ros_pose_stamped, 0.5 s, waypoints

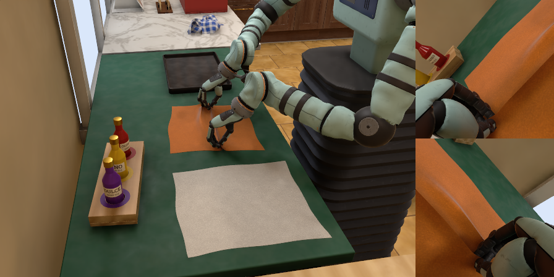R 434 -150 12, 1 0 -100, 100 -4 1, 0, tips 12 39 100, 19 46 104, 4 53 104. L 444 70 12, 0 0 -100, -100 4 0, 0, tips 14 -39 100, 18 -48 104, 3 -47 102. Base. Camera 623 926 604, -14 -82 -55, -99 16 0
right_pose: {position: {x: 0.4336, y: -0.1502, z: 0.0117}, orientation: {x: 0.722, y: 0.692, z: 0.001, w: 0.004}}
right_gripper: {position: 0.0000}
right_thumb: {thumb_x: 0.0122, thumb_y: 0.0387, thumb_z: 0.0996}
right_index: {index_x: 0.0188, index_y: 0.0464, index_z: 0.1042}
right_middle: {middle_x: 0.0043, middle_y: 0.0527, middle_z: 0.1038}
left_pose: {position: {x: 0.4440, y: 0.0698, z: 0.0115}, orientation: {x: -0.694, y: 0.720, z: -0.003, w: 0.001}}
left_gripper: {position: 0.0000}
left_thumb: {thumb_x: 0.0137, thumb_y: -0.0386, thumb_z: 0.1001}
left_index: {index_x: 0.0177, index_y: -0.0478, index_z: 0.1043}
left_middle: {middle_x: 0.0033, middle_y: -0.0470, middle_z: 0.1023}
base: {forward: 0.0000, left: 0.0000, turn_left: 0.000}

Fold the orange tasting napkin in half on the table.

right_pose: {position: {x: 0.4255, y: -0.1507, z: 0.0414}, orientation: {x: 0.722, y: 0.691, z: 0.000, w: 0.002}}
right_thumb: {thumb_x: 0.0150, thumb_y: 0.0476, thumb_z: 0.0965}
right_index: {index_x: 0.0165, index_y: 0.0326, index_z: 0.0999}
right_middle: {middle_x: 0.0033, middle_y: 0.0443, middle_z: 0.1030}
left_pose: {position: {x: 0.4359, y: 0.0676, z: 0.0403}, orientation: {x: -0.691, y: 0.723, z: 0.000, w: -0.001}}
left_thumb: {thumb_x: 0.0146, thumb_y: -0.0486, thumb_z: 0.0969}
left_index: {index_x: 0.0161, index_y: -0.0325, index_z: 0.0986}
left_middle: {middle_x: 0.0033, middle_y: -0.0440, middle_z: 0.1023}
base: {forward: 0.0000, left: -0.0001, turn_left: 0.000}
